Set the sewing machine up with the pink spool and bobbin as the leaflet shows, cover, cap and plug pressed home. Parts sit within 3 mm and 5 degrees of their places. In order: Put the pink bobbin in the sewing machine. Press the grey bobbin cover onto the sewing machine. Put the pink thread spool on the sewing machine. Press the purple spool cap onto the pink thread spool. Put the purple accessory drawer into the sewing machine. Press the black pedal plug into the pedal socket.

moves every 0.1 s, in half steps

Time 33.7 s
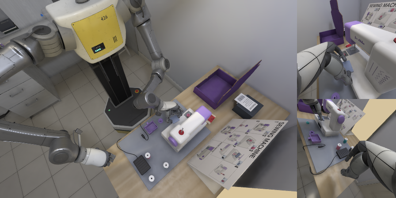C559 R437682280504599513597500474017t515527634i516574635m506547580r489543571e346577296 L526695332526588459415501448024t515479622i517425624m507452568r489453561e507675421

L590516551500474498500
L587516546500474498500t500495499i500505499
L577514539500478498500e524494513
L553516527500486498500m500500501
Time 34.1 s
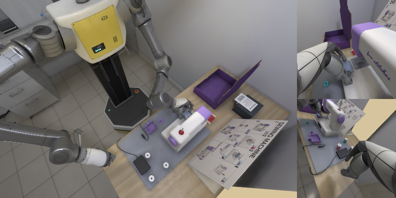C559 R438682280504599513597500474017t515527634i516574635m506547580r489543571e346577296 L546699342534587465426502433024t515479622i517425624m507452568r489453561e511675426

L530520516500492500500r500501501
L511514508500496500500t500497500i500503499m500500502r500501502
Lm500501503r500501503
Lt500497499m500501503
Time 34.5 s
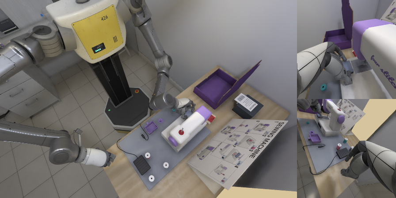C559 R438682280504599513597500474017t515527634i516574635m506547580r489543571e346577296 L549701343535588466428502431023t515479623i517425624m507452571r489455563e512675427

Lr500501502
L499500504
L499502504498504502500
L497506506498506502500
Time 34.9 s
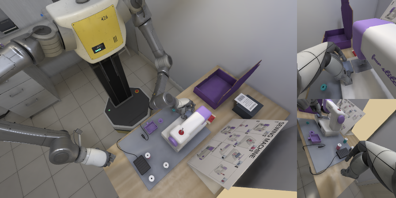C559 R438682280504599513597500474017t515527634i516574635m506547580r489543571e346577296 L548702343534587466427501432023t515479622i517425624m507453572r489455565e512675428

L497508506498504502500
L499506504
L502502502m500500501
L504502503
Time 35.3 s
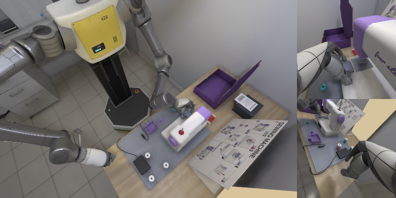C559 R438682280504599513597500474017t515527634i516574635m506547580r489543571e346577296 L548703343533587464426500433023t515479622i517425624m507453573r489455565e512676429

L506500503
L506500503e494502497
L504500503e486506496
Le484506496
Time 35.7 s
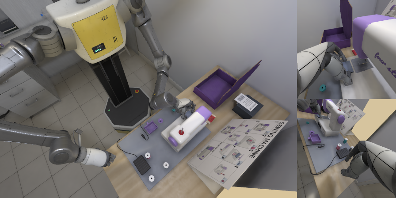C559 R438682280504599513597500474017t515527634i516574635m506547580r489543571e346577296 L549704343533588464426500433024t515479622i517426624m507453573r489455565e510677429

L500500502
hold
hold
hold
L498498502t500498500i500501500
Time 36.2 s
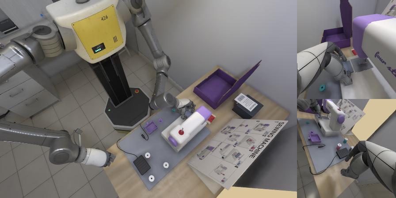C559 R438682280504599513597500474017t515527634i516574635m506547580r489543571e346577296 L549704343533587464426500433024t515479622i517426624m507453573r489455565e509677429

L496498499t500501500i500501500
Li500499500
hold
Lt500502500i500499500
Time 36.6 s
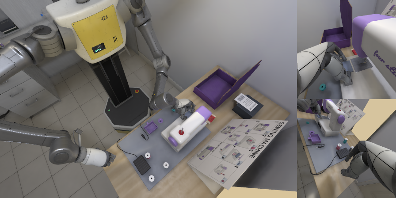C559 R438682280504599513597500474017t515527634i516574635m506547580r489543571e346577296 L548704343533587464426500433025t515480622i517425624m507453573r489455565e509677429

Li500498500
Lt499503502i499497500
L500496502t499502501i499495499m500500502r500501502
L502488502t500500499m500500505r500501504
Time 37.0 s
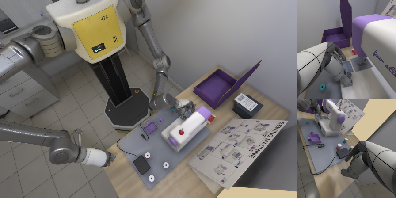C559 R438682280504599513597500474017t515527634i516574635m506547580r489543571e346577296 L548704343533587464426500433030t514483623i517421624m507453574r489456565e509677429

L502482502t501498499i500497500m500500505r500501505
L500486502i500499500m500500504
Lr500500502
Lr500500501
Lm500500501r500500501
Lt500499500i500502500
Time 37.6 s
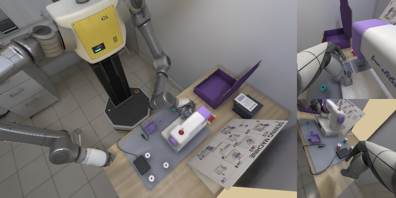C559 R438682280504599513597500474017t515527634i516574635m506547580r489543571e346577296 L548701343533587464426500433029t515481622i517419623m507453580r489457571e509677428

Lt501495500i501505500
Lt501492500i501508500
Lt502490500i501510500
Lt502490500i501505500
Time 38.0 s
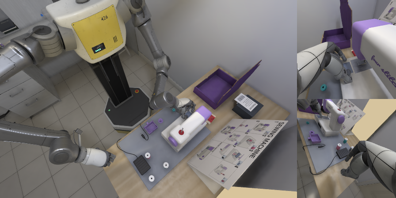C559 R438682280504599513597500474017t515527634i516574635m506547580r489543571e346577296 L548701343533587464426500433017t516473622i518427624m507453580r489457571e509677428

Lt501496500i501505500
Lt500496500i500504500
Lt500498499i500503499
Lt500499500i500501500
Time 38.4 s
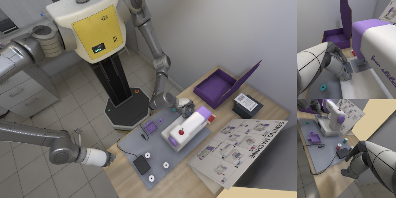C559 R438682280504599513597500474017t515527634i516574635m506547580r489543571e346577296 L548701343533587464426500433008t517467622i518432623m507453580r489457571e509677428

Lt500499500i500501500
L499500504t500496499i500504499m500500498r500500498
L497510508t500499500i500501500m499500500r500500501
L495518509m500500501r500500501
L497522506
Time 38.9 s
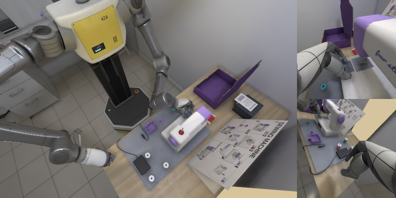C559 R438682280504599513597500474017t515527634i516574635m506547580r489543571e346577296 L548703343533587464426500433005t517465622i518434623m507453580r489457571e508677429

L502522502
L502522500
L504528501t500501501
L504528499t500498501i500503500m500500499r500500499
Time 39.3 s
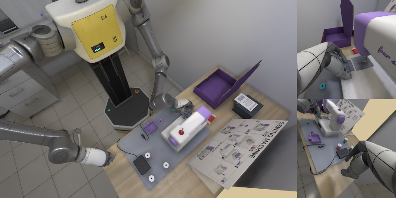C559 R437682281504599513597500474017t515527634i516574635m506547580r489543571e346577296 L548705343534587463426500433006t517465620i519433622m507453580r489457571e508678430

Lt500496500i500505499m500500496r500500497
Lt500496500
Lt500497501m500500496r500500497
L506520503r500500497
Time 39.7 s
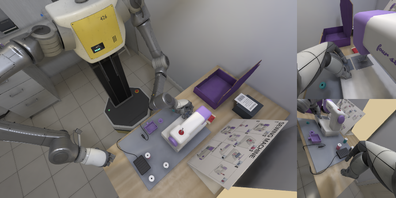C559 R437682280504599513597500474017t515527634i516574635m506547580r489543571e346577296 L547706343533587463426500433001t518463619i519438621m507453575r489457568e507678429

L505504507t499503502i499496502m500500499r500500499
L501486510t498511503i498487503m500500502r500500502
L491470519t497516503i497482503m499499504r500500504e507500507
L478458525t498514502i498485501r500500504
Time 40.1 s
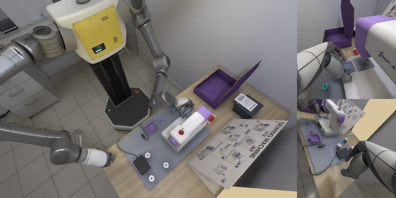C559 R438683280503599513597500474017t515527634i516574635m506547580r489543571e346577296 L547702345532588464426500433022t515476622i517423624m507453578r489457570e508678430

L476460527i499493500m500500503
L481468522e487506504
L490482513e486504500
hold
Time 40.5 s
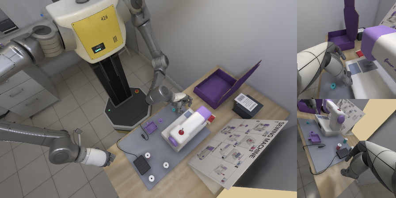C559 R438682280504599513597500474017t515527634i516574635m506547580r489543571e346577296 L543696349533587464426500433029t515481622i516419624m507453580r489457571e506679432

hold
hold
hold
Lt499502503i499496504
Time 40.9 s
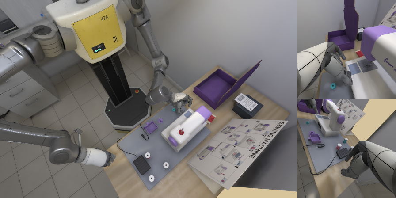C559 R438682280504599513597500474017t515527634i516574635m506547580r489543571e346577296 L543696349533587464426500433029t515481623i516418624m507453580r489457571e506679432

Lt498510509i499486510
Lt496521511i500477511
Lt496523507i501477505
Lt497518501i501486500
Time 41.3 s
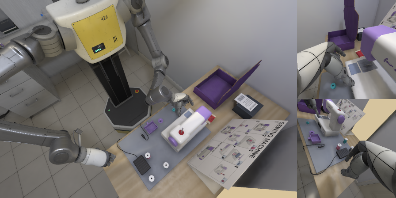C559 R438682280504599513597500474017t515527634i516574635m506547580r489543571e346577296 L543696349533587464426500433066t510504634i516390635m507453580r489457571e506679432

hold
hold
hold
R490498501508500497500 L475494507498510498500t500498501i500502501
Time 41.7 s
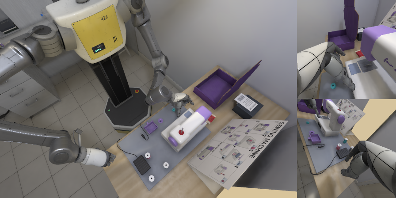C559 R438682280504599514597500474017t515527634i516574635m506547580r489543571e346577296 L543696349533587464425500433072t509510633i516390635m507453580r489457571e506679432

R476500499517500496500 L446490509496520497500t501494501i500505501
R464498495523500493500 L426490506494528497500t501491500i500508500
R457498490527500492500e537470495 L417490501492532497500t501491500i500509500e489514533
R451498487531500492500e519496495 L420494491492534497500i500509500e494510527
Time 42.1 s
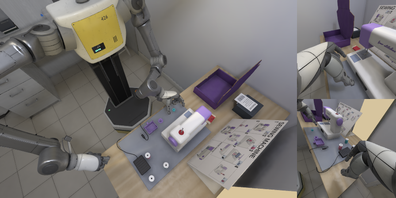C559 R431682279509595529597499474017t515527634i516574635m506547580r489543571e350570296 L528694349527585455414500448058t510500635i516399635m507453580r489457571e503683439

R449502491533498494500e507518495 L430498478490536497500t501495499i500510500e499506520
R451504491533498494500e503528492 L438502467490536499500t501493500i500510500e504502513
R454502494531500494500e503532492 L443502462492536501500t502490500i500510500
R464500495525500493500e503526494 L449504459492538501500t502490500i500504500
